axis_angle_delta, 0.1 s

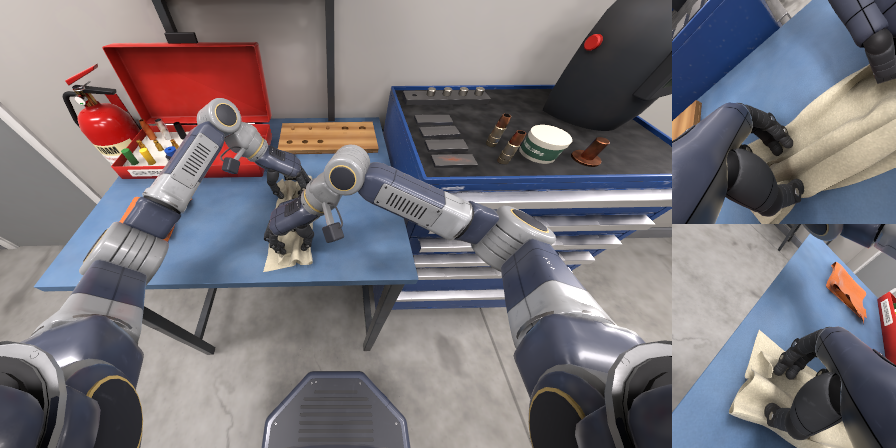R 412 97 866, 0 2 -100, -5 100 2, 33, tips 15 23 124, 23 69 125, 6 74 125, -10 41 63, -21 39 57. L 579 122 866, 0 0 -100, -8 100 0, 36, tips 15 -23 124, 24 -74 125, 7 -73 125, -10 -41 63, -22 -39 57. Base. Head 0 52. Camera 109 1 1339, 61 0 -79, 0 -100 0

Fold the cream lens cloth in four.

right position: 0.0 -0.1 0.0; rotation: 0.38 0.82 0.43 0.1; gripper: 3.5; thumb: 0.0 -0.1 0.0; index: 0.0 0.0 0.0; middle: 0.0 0.0 0.0; ring: 0.0 0.0 0.1; little: 0.0 0.0 0.0
left position: 0.1 0.0 0.1; rotation: -0.97 -0.18 0.14 0.1; gripper: 3.7; thumb: 0.0 0.1 0.1; index: 0.0 0.0 0.0; middle: 0.0 -0.1 0.0; ring: 0.0 0.0 0.1; little: 0.1 0.0 0.1
base: 0.0 0.0 0.0
